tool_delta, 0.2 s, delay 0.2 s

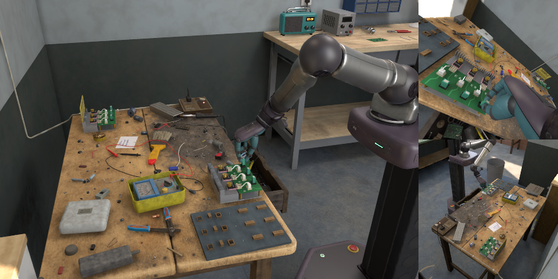R 114 650 1116, -7 100 -2, -98 -8 -17, 0, tips 16 38 124, 17 57 126, 6 45 62, -10 43 56, -22 42 51. Base. Camera 714, 0 46 89, 100 1 0

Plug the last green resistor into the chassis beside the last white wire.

R500499508500500500501t501510497i501491497m500500500r500500500l501499501
